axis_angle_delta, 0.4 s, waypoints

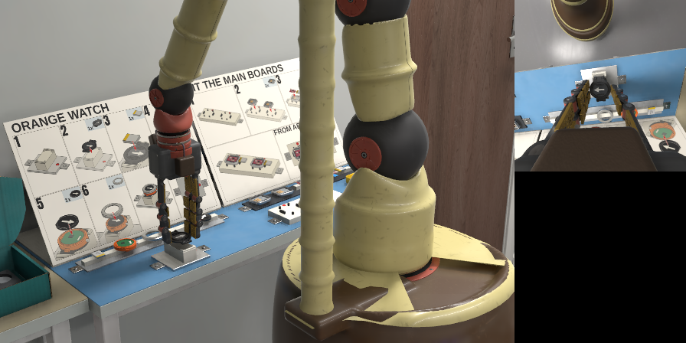R 472 116 63, 1 0 -100, 3 100 0, 44. Camera -753 829 721, 75 -56 -36, -60 -80 -2

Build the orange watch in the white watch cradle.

position: -0.1 0.1 -0.3; rotation: 0.04 0.07 1.00 3.3; gripper: 3.8
